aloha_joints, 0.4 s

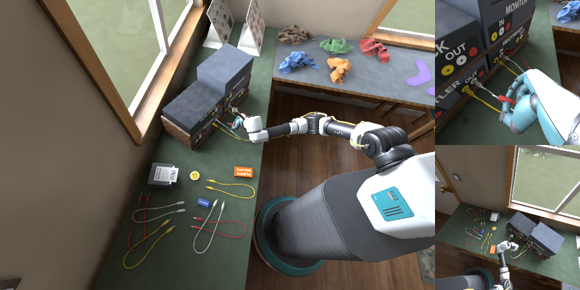R joints -3 47 97 10 -90 139, 389 -590 111, 49 -12 -87, -52 -84 -17, 1, tips 18 34 106, 18 56 108, 6 45 63, -10 43 56, -22 42 51. Torso joints 366. Base. Camera 638 12 1054, -13 -46 -88, -98 21 3
[-0.048, 0.827, 1.699, 0.170, -1.564, 2.428, 0.01, 0.018, 0.034, 0.106, 0.018, 0.056, 0.108, 0.006, 0.045, 0.063, -0.010, 0.043, 0.056, -0.022, 0.042, 0.051, 0.366, 0.000, 0.000, 0.000]

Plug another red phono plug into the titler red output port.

[0.097, 0.798, 1.379, 0.275, -1.433, 2.523, 0.00, 0.018, 0.038, 0.104, 0.019, 0.050, 0.105, 0.006, 0.045, 0.062, -0.011, 0.042, 0.056, -0.022, 0.042, 0.052, 0.366, 0.000, 0.000, 0.000]
